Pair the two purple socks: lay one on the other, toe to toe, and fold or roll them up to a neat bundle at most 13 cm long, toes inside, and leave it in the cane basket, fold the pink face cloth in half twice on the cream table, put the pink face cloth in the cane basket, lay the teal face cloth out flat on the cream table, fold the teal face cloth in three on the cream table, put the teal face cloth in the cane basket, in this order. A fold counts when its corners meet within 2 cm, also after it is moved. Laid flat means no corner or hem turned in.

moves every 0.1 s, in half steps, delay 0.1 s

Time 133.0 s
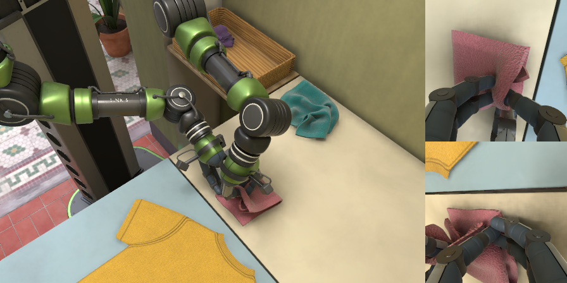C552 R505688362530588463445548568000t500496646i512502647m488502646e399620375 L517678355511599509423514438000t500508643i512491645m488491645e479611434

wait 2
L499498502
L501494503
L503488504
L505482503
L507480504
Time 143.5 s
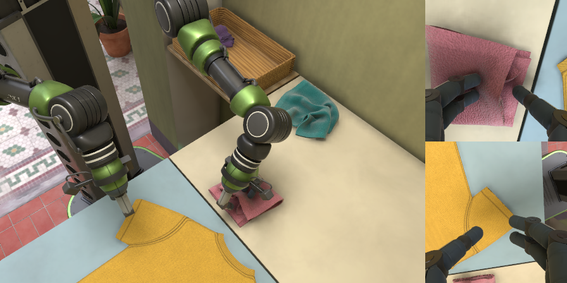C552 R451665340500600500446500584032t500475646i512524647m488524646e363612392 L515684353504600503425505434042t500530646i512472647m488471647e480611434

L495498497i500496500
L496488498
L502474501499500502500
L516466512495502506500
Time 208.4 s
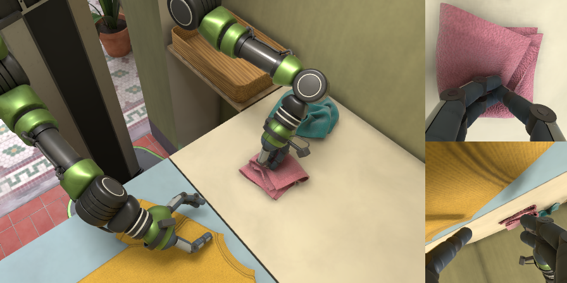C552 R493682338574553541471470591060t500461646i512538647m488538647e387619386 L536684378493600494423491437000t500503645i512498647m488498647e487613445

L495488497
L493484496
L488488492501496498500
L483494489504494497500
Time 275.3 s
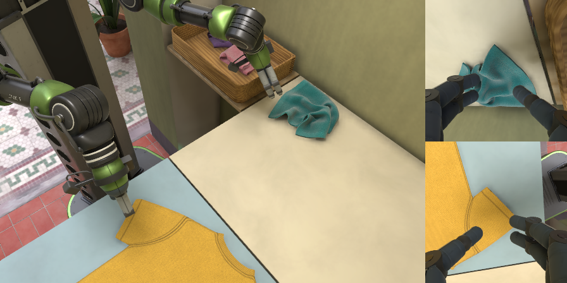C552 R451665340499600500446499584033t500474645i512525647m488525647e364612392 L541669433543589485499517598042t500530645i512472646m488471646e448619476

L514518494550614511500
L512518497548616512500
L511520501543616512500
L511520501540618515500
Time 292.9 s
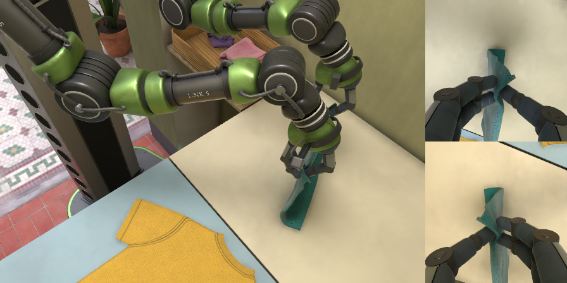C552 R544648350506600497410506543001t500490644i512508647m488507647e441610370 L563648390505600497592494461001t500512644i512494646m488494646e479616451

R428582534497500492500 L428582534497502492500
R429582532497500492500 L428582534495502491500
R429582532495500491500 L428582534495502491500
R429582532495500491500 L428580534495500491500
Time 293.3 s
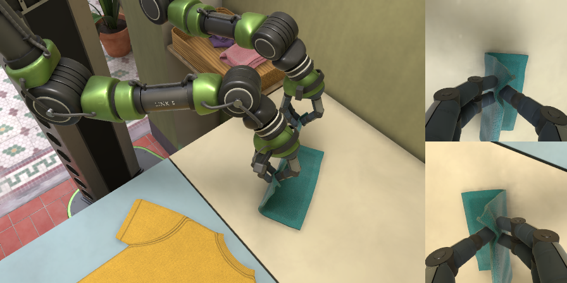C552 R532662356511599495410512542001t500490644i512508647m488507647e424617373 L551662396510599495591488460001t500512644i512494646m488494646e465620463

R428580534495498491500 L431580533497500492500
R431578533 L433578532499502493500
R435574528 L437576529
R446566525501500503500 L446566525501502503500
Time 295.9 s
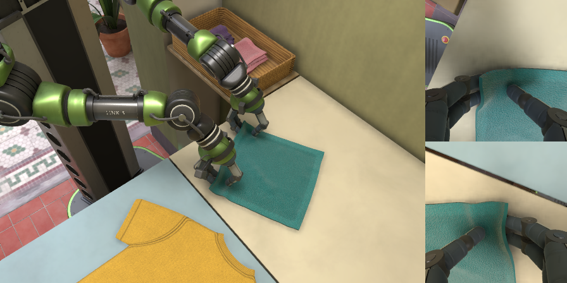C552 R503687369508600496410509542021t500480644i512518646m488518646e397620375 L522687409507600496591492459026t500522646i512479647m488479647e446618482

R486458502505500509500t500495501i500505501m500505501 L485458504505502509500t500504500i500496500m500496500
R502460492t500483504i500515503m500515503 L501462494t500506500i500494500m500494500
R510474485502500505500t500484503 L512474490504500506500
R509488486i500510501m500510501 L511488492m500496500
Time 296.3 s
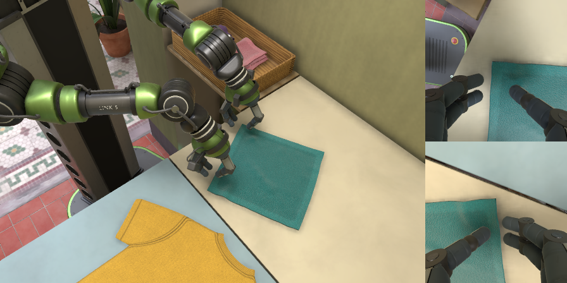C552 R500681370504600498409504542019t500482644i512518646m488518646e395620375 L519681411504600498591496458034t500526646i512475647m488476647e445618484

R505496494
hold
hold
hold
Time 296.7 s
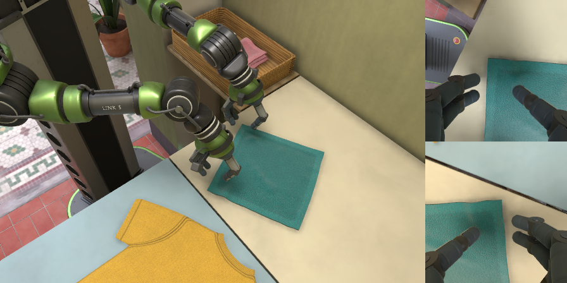C552 R501679368502600499409503542040t500471645i512528647m488528647e397620375 L520679409502600500591498458041t500530646i512472647m488472647e446619482

hold
hold
L500504500
hold
hold
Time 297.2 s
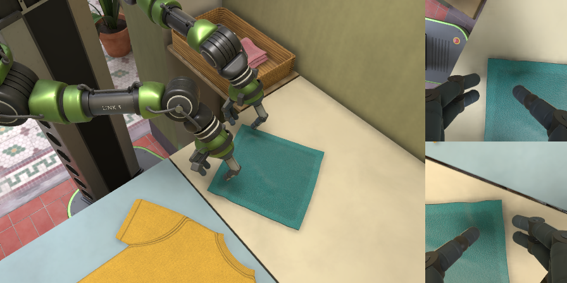C552 R501679368502600498409503542040t500471645i512528647m488528647e397620375 L520679409502600500591498458041t500530646i512472647m488472647e446619482

hold
R502514501502502501500 L500514500
R504528500 L499528497498502499500
R507544499 L500542496
R509550500 L500550496
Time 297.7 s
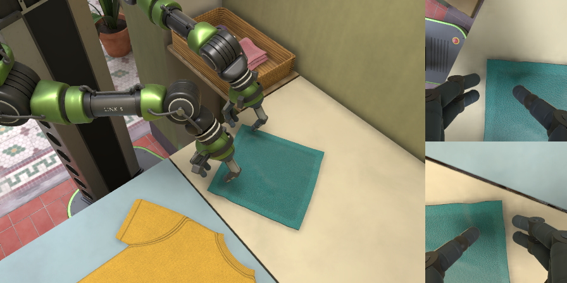C552 R501682368502600499410502543040t500471645i512528647m488528647e398620375 L520682409502600499591498458041t500530646i512472647m488472647e447619482

R506544501 L499544497
R502532501 L498532499
R499518502 L499518502
L499508502
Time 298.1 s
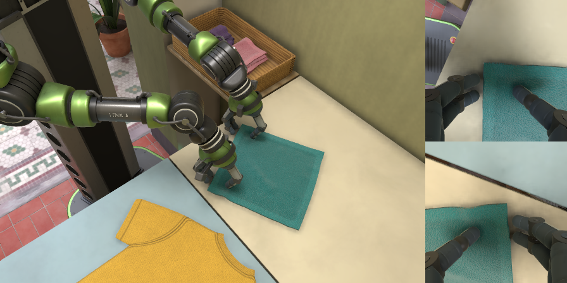C552 R503689368502600499410502543040t500471645i512528647m488528647e400620375 L520689409502600499590497457040t500529645i512472647m488472647e447619481

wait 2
Rm500501500
R498508499i500501500
Rt500503500i500496500m500496500 L499508502t500496500i500504500m500504500
R500508500t500504500 L500508500t500495500i500505500m500505500
R503508499 L503508499m500505500
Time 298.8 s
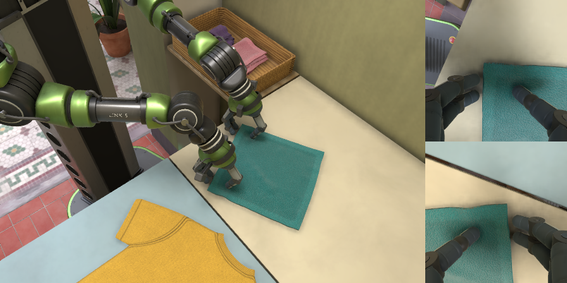C552 R503689368502600499410503543040t500471645i512528646m488528646e400620375 L520689409503600498590497457040t500529645i512472647m488472647e447619481

R505508498t500504500i500495500m500495500 L505508498t500495500i500505500m500505500
R506508496t500504500m500495500 L505508498t500495500i500505500m500505500
R506508496t500504500i500496500 L505508498i500505500m500505500
R506508496t500504500i500496500m500495500 L505508498t500496500i500505500m500505500
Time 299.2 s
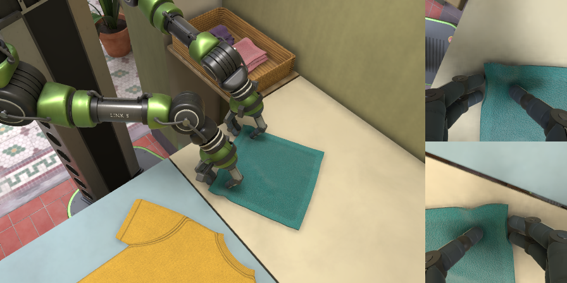C552 R503689368502600499410503543031t500475645i512523646m488523646e401620375 L521689408503600498590497457029t500524645i512478647m488478647e448619480

R506508496t500503501i500496500m500495500 L505508498t500496500i500505500m500505500
R506510496t500503501i500496500 L505508498t500496501i500505500m500505500
Rt500503501i500496500m500495500 L505508498t500497501i500505500m500505500
R504508497t500503501i500496500m500495500 L505508498t500497501i500505500m500505500
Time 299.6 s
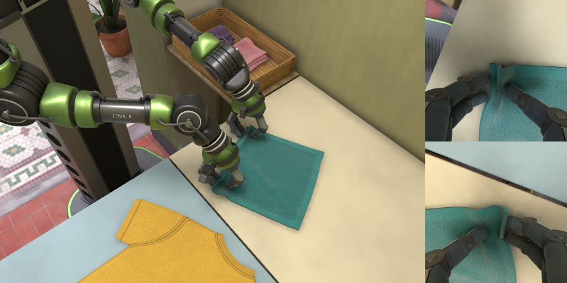C552 R505689367503600499410503543021t500481645i512519646m488519646e403620375 L523689407503600498590497457019t500519645i512483647m488483647e449619479

R504508497t500503501i500496500 L505508498t500496501i500505500m500505500
R505510498t500503501i500496500m500495500 L505510498t500496501i500505500m500505500
R504510497t500503501i500496500m500495500 L504510500t500496501i500505500m500505500
Rt500503501i500495500m500495500 Lt500496501i500505500m500506500
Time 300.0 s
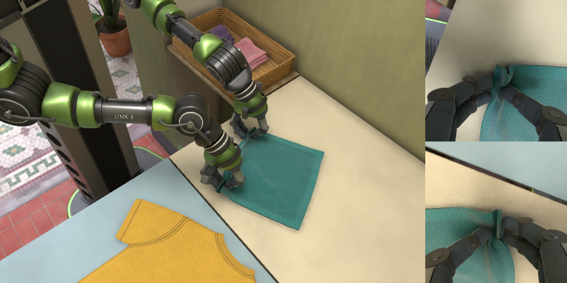C552 R506689366503600499410503543012t500486645i512515646m488515647e404620375 L524689407503600498590497457008t500513645i512488647m488488647e449619478

Rt500503501i500495500m500494500 L499508502t500498500i500506499
R498508499t500504501i500495500m500494500 Lt500501500i500507499m500506499
R497510501t500499500i500494500m500493499 Li500507499m500508499
Ri500494500m500493499 L499510502i500507499
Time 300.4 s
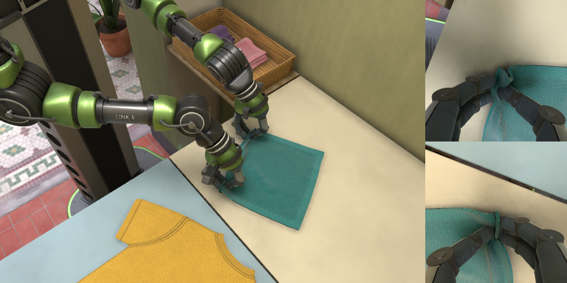C552 R507689366503600499410503543006t500489646i512512647m488511648e404620375 L524688407503600498590497457004t500512646i512491647m488491648e450619478

Ri500493499m500492499 Li500508499m500507499
Ri500493499m500493499 Lt500496499i500505498m500505498
Ri500493499m500493499 Lt500491497i500508496m500508496
Rt500499500i500493499 Lt500486494i500512494m500512494
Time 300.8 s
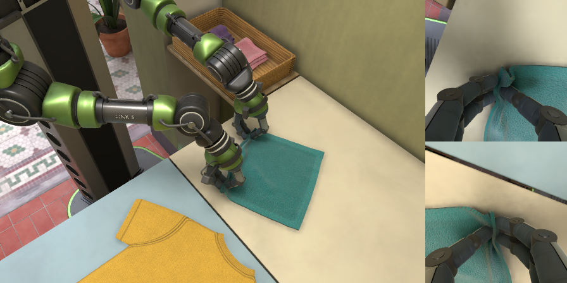C552 R506689366503600499410503543002t500487645i512507648m488506648e404620375 L524688407503600498590497457003t500514646i512493648m488494648e450619478

Rt500503499i500496498m500495498 Lt500485494
Rt500509497i500493496m500491496
Rt500514495i500490494m500488494
R501508498 L499508502
R504500497502500505500t500513495i500489495 L504500500503500504500
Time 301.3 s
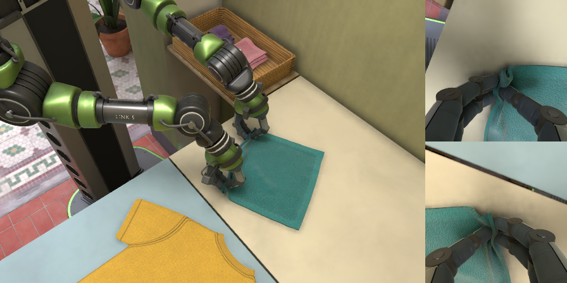C552 R507689366503600499410503543000t500487645i512505647m488505647e404620375 L524689407503600498590497457001t500512645i512494647m488494647e450619478

R512488495505500509500 L512488495505500509500
R527470486507500517500 L528472487507500517500
R541458480511500523500i500490495 L541458480511500523500
R555462473514500531500 L552462474516500532500
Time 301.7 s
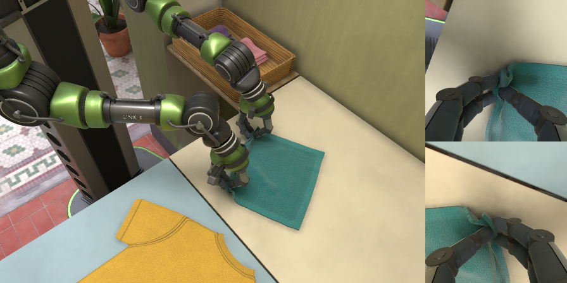C552 R509686365496600502410496543000t500489644i512504647m488504647e408620375 L527685406496600501590504457001t500512645i512494647m488494648e452620475

R561476472516500535500 L558476473518500536500
R563498471516500537500 L561498472518500536500
R558516473515500534500 L555516473516500532500
R543524481512500526500 L543524481512500526500
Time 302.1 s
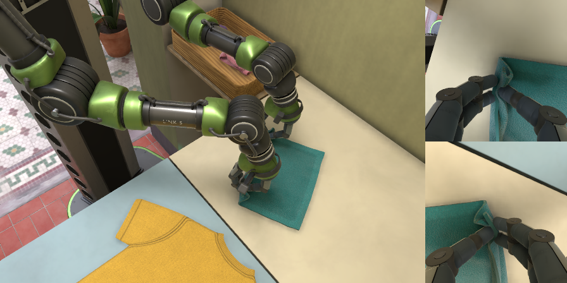C552 R520682360475596511413473541000t500489644i512504646m488504647e430615372 L537682401476596512587527459001t500512645i512493648m488494648e468619460

R527522486507500517500 L526522488507500517500
R512514495505500507500 L512514495505500509500
hold
R497504501500500500500
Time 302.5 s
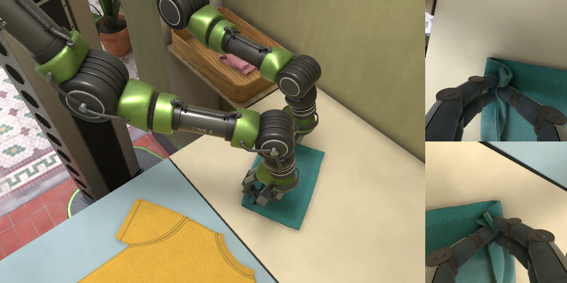C552 R524685358465592516416462539000t500489644i512504646m488504647e445608368 L542685399466593516584538461001t500512645i512493648m488494648e479616451

hold
hold
R495500502 L496500503
R487496505 L491496505
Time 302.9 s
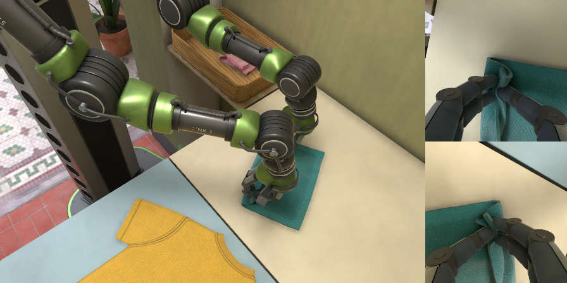C552 R524685358465592516417462540000t500489644i512504646m488504647e446608368 L542685399466593516584538461001t500512645i512493648m488494648e480616451

R478496509 L483496507
R472498513 L480498508
R474504512 L480504508
R480508508 L486508506
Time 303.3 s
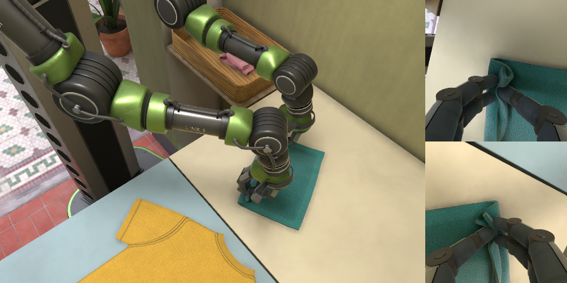C552 R521685360466593516416462540000t500489644i512504646m488504647e442610369 L539685400466593516584538461001t500512645i512493648m488494648e478617452

R488510505
hold
hold
hold
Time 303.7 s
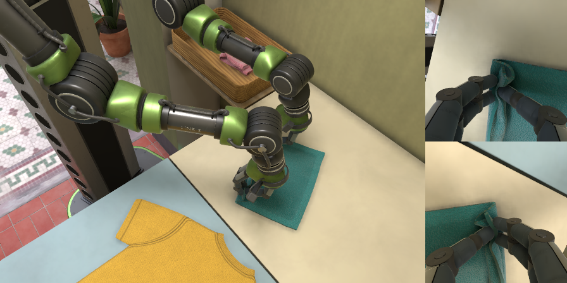C552 R519686360465592516416462540000t500489644i512504646m488504647e440611370 L538686400466593516584538461001t500512645i512493648m488494648e476617453

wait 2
Rt500509496i500493496m500491495 Lt500489495i500511494m500510494
R500502500t500501499i500502499m500501498 L500502500t500497498i500501497m500501497
Rt500492501i500513500m500512499 Lt500507500i500491498m500490498
R500502500t500489502i500516501m500516500 L500502500t500510501i500488499m500487499
Rt500487502i500516500m500517500 Lt500511502i500487500m500486500
Rt500490501i500509500m500510500 Lt500507501i500492500m500491500
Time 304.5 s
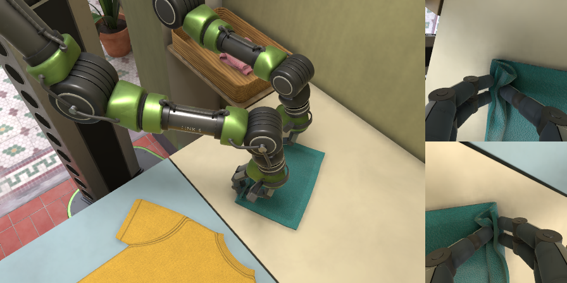C552 R519686360465592516417462540010t500485645i512512646m488512646e440611370 L538686400466593516584538461012t500516645i512487646m488487646e477617453

Rt500496500i500503500m500503500 Lt500503500i500497500m500497500
Rt500501500
Rt500502500m500500501 L500502500t500499500
R501502498t500507498i500495499m500496499 L501502498
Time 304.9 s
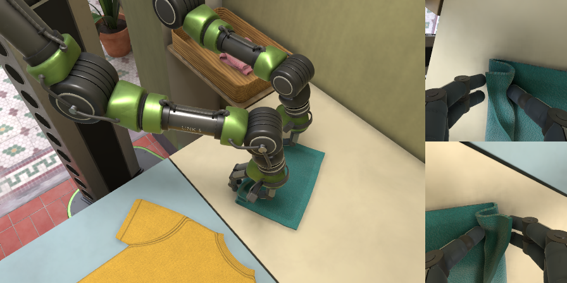C552 R519686360465592516417462540027t500477645i512521647m488521646e440611370 L538686400466593516584538461026t500522645i512479646m488479646e477617453

R504502497t500501500i500499500m500499500 L504502497
R506500496t500499500 L506500496
R511500496m500501501 L511500496498500499500
R514500494499500497500i500502500 L514500494499500497500
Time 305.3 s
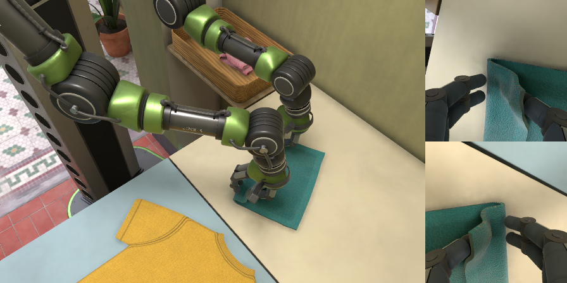C552 R520686360465592516417462540022t500480645i512519646m488519646e441610369 L539686400466593516584538461025t500521646i512479647m488479646e477617452

R523500489498500495500 L522500491498500495500
R530500484495500491500i500501500 L532498484497500492500
R538498481495500488500 L538498481494500490500
R544496479495500488500 L542498478495500488500
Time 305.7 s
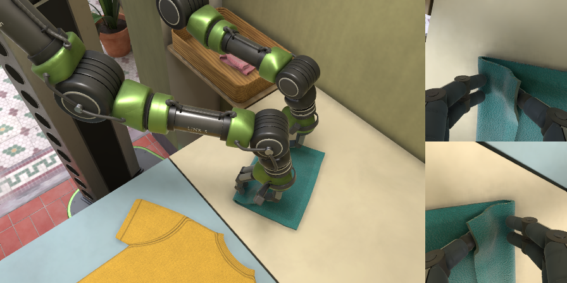C552 R524686358468593515416464540025t500478645i512520646m488520647e444609369 L543686398468594515585535460025t500521646i512479647m488479646e480616451

R544492479494500486500 L542492478494500486500t500501500
R542482478491500482500 L541482480491500482500
R548472474489500477500t500495500i500505500m500505499 L550472475489500477500t500505500i500495500m500495500
R564462464485500471500 L569462469485500471500
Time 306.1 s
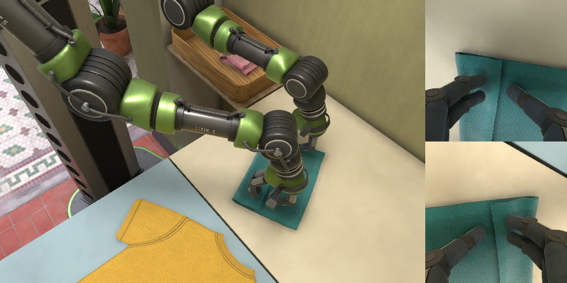C552 R532684354475596511413473541025t500478645i512520646m488520647e447607368 L551684394476596511587527459025t500522646i512479647m488479646e482615449

R576468459487500472500t500493500i500508500m500508500 L578466462487500472500t500507500i500493500m500493500
R573484460489500477500i500505500 L575484465489500477500i500495500
R555498469494500486500 L555500473494500486500
R528504483 L531504486
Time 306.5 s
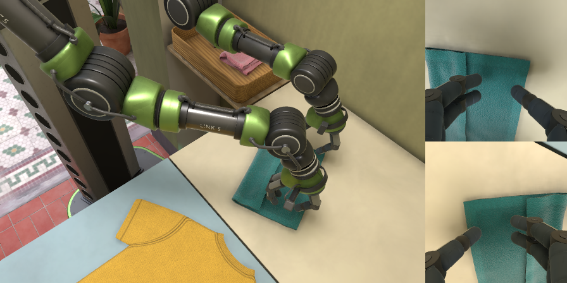C552 R545679347491600504410490543038t500472645i512527647m488527647e450605367 L564679388491600504590510457038t500528646i512473647m488473646e486613447

hold
R499500502499500497500
hold
R497500501
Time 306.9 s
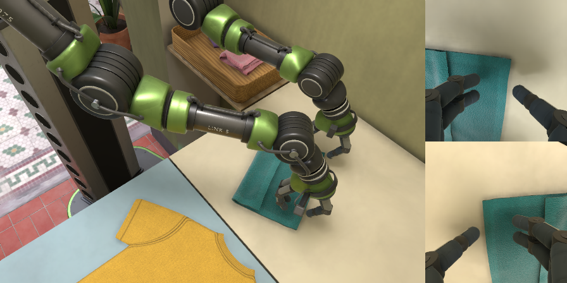C552 R549679345494600503410494543040t500471645i512528647m488528647e453603366 L568679386494600503590506457041t500530646i512472647m488472646e488612445

hold
R498508499 L500508500500502500500
R501520498500502500500 L500520500
R501534498500504500500 L500536500
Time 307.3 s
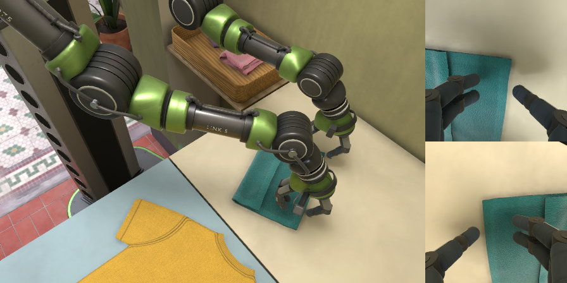C552 R549679345495600502410494543040t500471645i512528647m488528647e453603366 L568679386494600503590506457041t500530646i512472647m488472646e488612445

R502546496 L500548500499504497500
R501548498 L500548500
R500538500 L498538499
R497524501 L498522499500500500500
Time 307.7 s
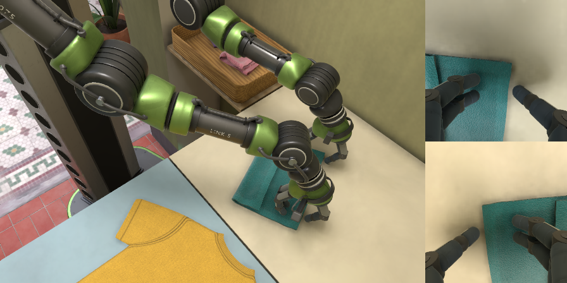C552 R549686345494600503411494544040t500471645i512528647m488528647e457600365 L569687386495600503589506455041t500530646i512472647m488472646e489612444

L497510501
hold
L497508501t500501500
hold
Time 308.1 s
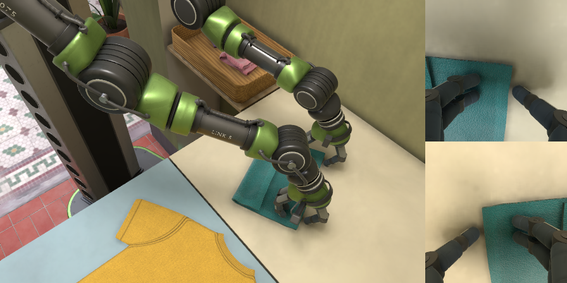C552 R549689345495600502410494544040t500471645i512528646m488528647e458599365 L569689386495600502589505455040t500529645i512471646m488472646e489611444

Rt500499501 Lm500499500
Rt500504501i500495500m500495500 L495508502t500496500i500505500m500504500
R495506502 L492508503
R491508505t500505500m500495500 L491508505
R487508505t500506500i500495500m500495500 L488508505t500496500i500505500m500504500
R486508506t500506500i500495500m500495500 L488508507t500496500i500505500m500504500
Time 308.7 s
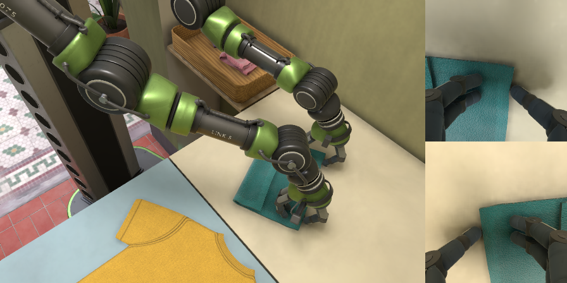C552 R550688345495600502410495544034t500473646i512524646m488525647e458599365 L569689386496600502589505455035t500526645i512475646m488475646e489611444

R486508506t500506500i500496500m500495500 L488508507
R487508505t500506500i500496500m500495500 L488508507t500496500i500504500m500504500
R487508505t500506499i500496500m500495500 L488508505t500496501i500504501m500503501
R487510505t500506500i500496501m500495500 L488508507i500504501m500503501
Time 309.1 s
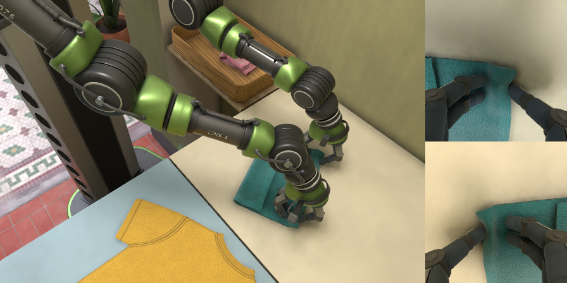C552 R548689345495600502411495544023t500479646i512519646m488519646e456601365 L567689387495600502589505455027t500523645i512480646m488479646e488612445

R487510505t500505500i500496501m500495500 L488510507t500496501i500504501m500503501
R487508505t500504500i500497500m500496500 L488510507t500495500i500505500m500504500
R487510505t500505500i500496500m500496500 L488510507t500494500i500505500m500504501
R488510505t500505500i500496500m500496500 L488510507t500494500i500505500m500504501
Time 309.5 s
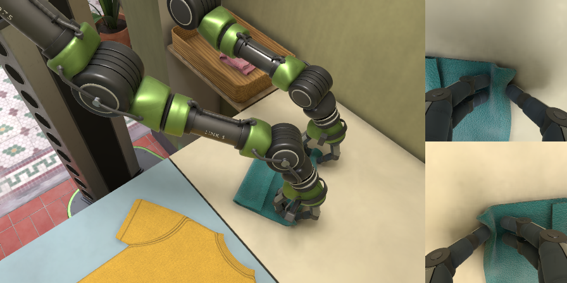C552 R547689346495600502411495544012t500484646i512513646m488514646e454602366 L566688387496600502589505455018t500520646i512485647m488484646e487613446

Rt500505500m500496501 Lt500494500i500505500m500504501
Rt500506500i500496501m500496501 Lt500494500i500505500m500505500
R492510503t500506499i500496500m500495500 L494510504t500493499i500505500m500505500
Rt500502499i500495500m500494499 Lt500493499i500506500m500506500
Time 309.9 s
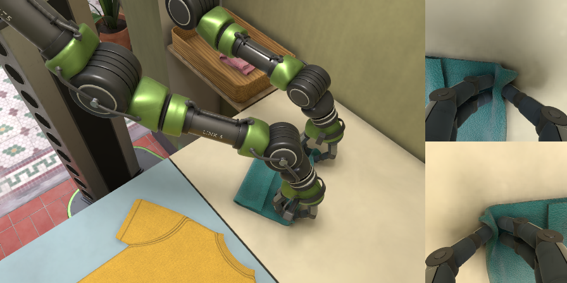C552 R546688346495600502410495544006t500487646i512511647m488511647e453603366 L565688388496600502589505455009t500515646i512489647m488489647e486613446

Ri500494500m500493499 Lt500493499i500505500m500506500
Lt500498500i500506500m500501500
R496510500500502500500t500504499i500498499m500498499 Lt500499499i500504499
Rt500510496i500494497m500494497 Lt500492497i500505498m500507498
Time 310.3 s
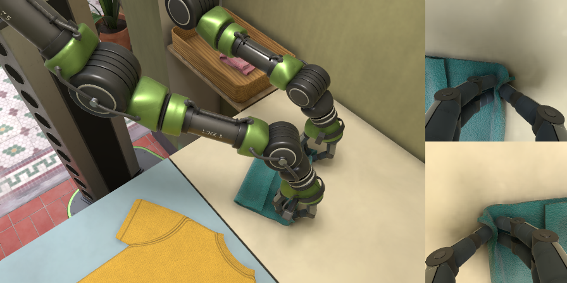C552 R546688347495600503410494544004t500487646i512508648m488508647e453603366 L565688388495600502589505455004t500512647i512493647m488491648e486613446

Rt500515494i500491495m500491495 Lt500487494i500508496m500510496
Rt500515493i500489495m500490495 Lt500483493i500511495m500513495
R496510500
hold
R493504501 L494504504
R487494505499500497500 L490494506499500497500
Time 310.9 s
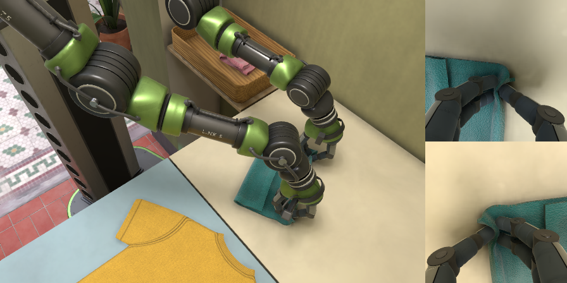C552 R546689347495600503411495545000t500490645i512508646m488507646e453603366 L565688388495600502589506455002t500511646i512494647m488491647e486613446

R475476510496500494500 L479476512497500492500
R460456518493500488500i500490496 L461454521494500486500
R441446529489498481500 L441446529490500480500
R424456537487500476500 L426454537487500476500
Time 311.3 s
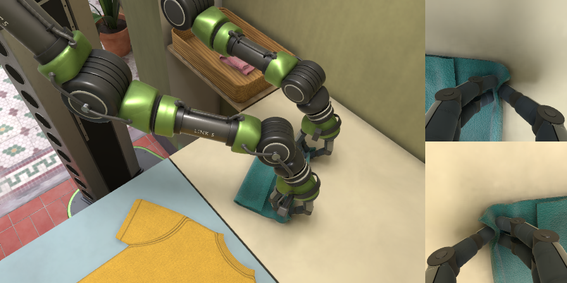C552 R543685348498600501411498545000t500490645i512508646m488507646e444608368 L562685389499600501589501455001t500511646i512494647m488492647e480616451

R418480540486500473500 L421480539486500473500
R421510539488500474500 L424510537486500473500
R436530531489500477500 L439530530488500479500
R454536522493500483500 L456536521492502485500
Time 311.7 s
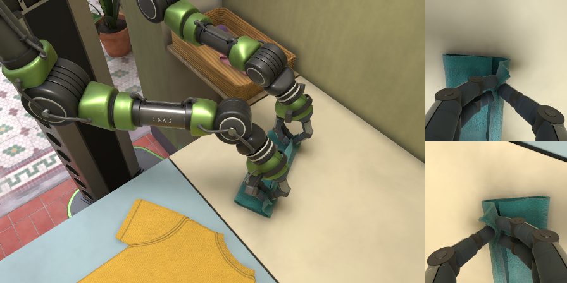C552 R530680354514599493412515544000t500490645i512507646m488507646e422617373 L550680396514599493588484456001t500511646i512494646m488492647e462620465

R473528514 L474528512495502491500
hold
hold
hold
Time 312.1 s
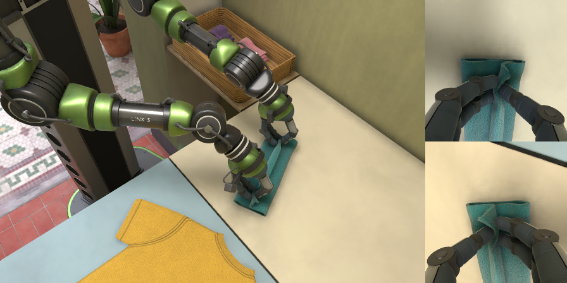C552 R524685357521597490413523544000t500490645i512507646m488507646e412619374 L544684398521597489587476456001t500511646i512494646m488492647e456620471

hold
R495500502 L496500503
R489498504 L491498505500498500500
R483498507 L485498508
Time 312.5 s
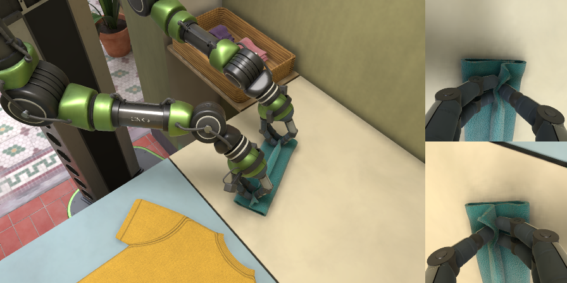C552 R524685357521597490413523544000t500490645i512507646m488507646e412619374 L544684398521597489587476456001t500511646i512494646m488492647e455620471

R480500510 L480498510
R480502510 L479502512
R485504508 L482504509
R491504505
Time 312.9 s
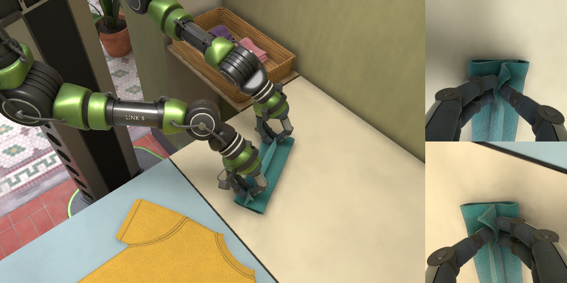C552 R521684359521597490413523544000t500490645i512507646m488507646e409620375 L541684400521597490587476457001t500511646i512494646m488492647e453620473

hold
hold
R497502501t500513495 L497502501t500485493i500510496
R496502500t500507497i500496498m500496498 L496502503t500491495i500504497m500506496
R495502502t500497499i500506499m500506500 L494502504t500502498i500494500m500496499
